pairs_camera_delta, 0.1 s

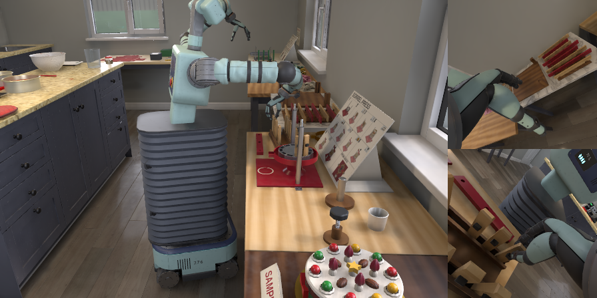R 243 -154 1736, 2 92 38, -100 4 -5, 8, tips 13 28 105, 18 48 106, 3 47 106. L 95 -636 2036, 2 92 39, -98 9 -18, 81, tips 13 10 103, 18 -89 104, 3 -90 105. Base. Camera 629, -2 -92 -39

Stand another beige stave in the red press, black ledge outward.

R: position x=+0 y=-1 z=+0 grip=-8 thumb thumb_x=+0 thumb_y=+7 thumb_z=-2 index index_x=+0 index_y=-3 index_z=-1 middle middle_x=+0 middle_y=-3 middle_z=-1 | L: position x=+0 y=+0 z=+0 | base forward=+0 left=+0 turn_left=+0.0
